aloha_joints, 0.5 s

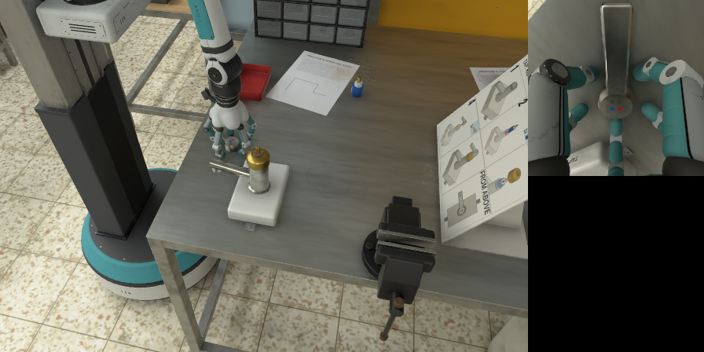R joints 19 50 116 -1 14 -21, 466 -141 16, 0 0 -100, 100 4 0, 70, tips 0 -45 147, 44 -14 146, 26 36 146, -23 32 146, -45 -15 146. Torso joints 868. Base. Camera 787 -995 878, -17 65 -74, 97 24 -2
[0.334, 0.875, 2.031, -0.011, 0.236, -0.360, 0.44, 0.000, -0.045, 0.147, 0.044, -0.014, 0.146, 0.026, 0.036, 0.146, -0.023, 0.032, 0.146, -0.045, -0.015, 0.146, 0.868, 0.000, 0.000, 0.000]

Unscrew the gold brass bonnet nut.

[0.341, 0.681, 2.096, -0.010, 0.364, -0.204, 0.41, 0.000, -0.040, 0.146, 0.039, -0.013, 0.146, 0.024, 0.032, 0.146, -0.025, 0.034, 0.146, -0.039, -0.013, 0.146, 0.869, 0.000, 0.000, 0.000]
